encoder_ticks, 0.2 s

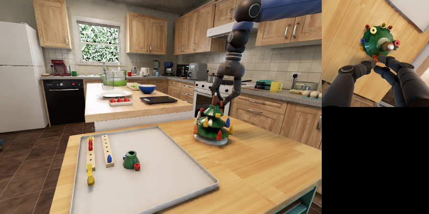R joints 128 61 -129 120 -73 11 133, 655 -409 176, 8 5 -100, 98 20 8, 0, tips 0 -9 176, 15 15 179, -15 5 176. Torso joints 663. Base. Camera 370 261 318, 69 -67 -26, -69 -72 3
3508,2742,583,3408,1220,2173,3566,0,0,-9,176,15,15,179,-15,5,176,663,0,0,2048

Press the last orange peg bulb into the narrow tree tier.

3507,2743,578,3408,1224,2170,3564,0,0,-2,173,15,2,174,-15,4,175,663,0,0,2048
